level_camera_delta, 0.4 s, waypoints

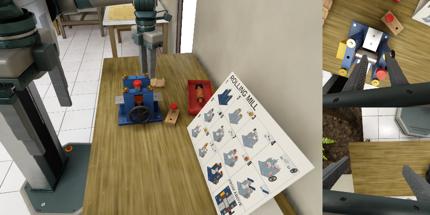R -219 285 316, 0 100 0, 2 0 100, 128. L -52 402 732, -1 100 0, 61 0 -79, 40. Base. Camera 1424, 0 62 79, 100 0 0

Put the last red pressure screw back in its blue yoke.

R500500500500500500500 L550550515501384499500 B500500500
